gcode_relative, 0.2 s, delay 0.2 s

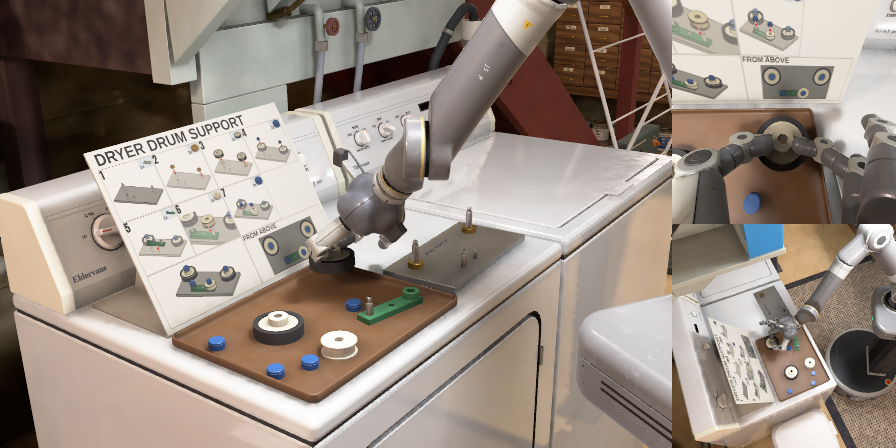R 671 249 76, 64 28 -72, 42 -91 3, 20, tips 0 -24 158, 30 106 170, 0 20 160, -30 106 171. Camera -501 694 579, 88 -34 -35, -37 -93 -3

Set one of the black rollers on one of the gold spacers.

G91 G1 X-1.0 Y-42.0 Z10.9 A0.0 B-0.3 C-1.5 S5.2
M100 (thumb) 0.0 2.1 -1.6
M100 (index) 0.0 -3.1 1.6
M100 (middle) 0.0 -2.1 -0.9
M100 (ring) 0.0 -3.2 1.5
